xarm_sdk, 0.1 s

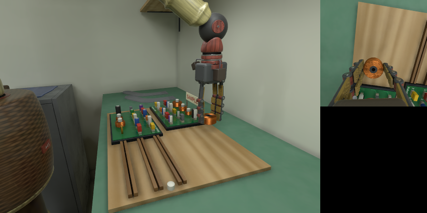R 771 -84 102, 0 0 -100, -96 -29 0, 52. Camera 511 -604 325, 16 94 -31, 98 -18 -4
arm.set_servo_cartesian([771.0, -84.4, 102.5, -179.8, -0.3, -73.1])
arm.set_gripper_position(334)

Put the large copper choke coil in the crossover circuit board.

arm.set_servo_cartesian([719.3, -67.9, 110.9, -180.4, -0.2, -75.1])
arm.set_gripper_position(221)
